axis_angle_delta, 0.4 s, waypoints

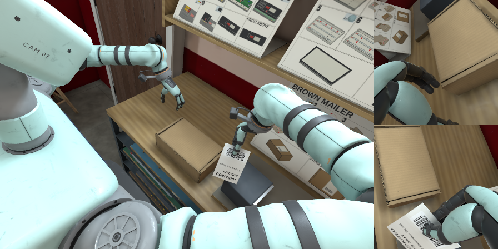R 415 -184 1062, -48 -15 -87, 70 52 -48, 0, tips 13 35 104, 17 44 106, 4 43 105. L 479 163 977, -4 10 -99, -33 94 11, 56, tips 13 -5 105, 18 -73 105, 3 -73 105. Base. Camera 43 -311 1536, 52 45 -72, 71 -70 7

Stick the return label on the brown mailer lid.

right position: 0.5 2.3 0.1; rotation: 0.18 0.15 0.97 28.1; thumb: 0.0 1.2 -0.5; index: 0.0 -0.9 -0.4; middle: 0.0 -0.5 -0.3
left position: 0.0 0.0 0.0; rotation: -0.85 0.52 -0.09 0.1; gripper: 5.5; thumb: 0.0 0.0 0.0; index: 0.0 0.0 0.0; middle: 0.0 0.0 0.0
